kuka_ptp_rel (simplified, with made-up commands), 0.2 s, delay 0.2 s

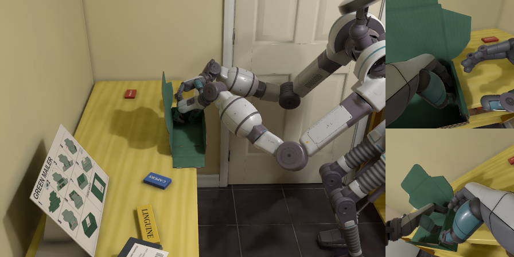R joints 56 21 0 88 81 -65 24, 831 -176 895, -3 95 -30, 100 3 -1, 69, tips 21 13 153, 30 102 155, 6 103 154. L joints 75 12 -45 89 22 -73 63, 856 -111 829, 6 -42 -91, -99 -12 -1, 20, tips 21 -38 153, 30 -78 154, 6 -78 154. Torso joints 391. Base. Camera 834 1729 1902, 0 -85 -52, -100 1 -1

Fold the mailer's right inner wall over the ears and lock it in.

R: PTP_REL {A1 0.21, A2 0.21, A3 -0.51, A4 1.21, A5 -0.31, A6 -0.78, A7 1.96}
R: GRIP(44.7)
R: SET_thumb({thumb_x 0.5, thumb_y 3.0, thumb_z -0.5})
R: SET_index({index_x 0.0, index_y -4.5, index_z -0.5})
R: SET_middle({middle_x 0.0, middle_y -3.0, middle_z -0.5})
L: GRIP(22.4)
L: SET_middle({middle_x 0.6, middle_y -0.5, middle_z 1.0})
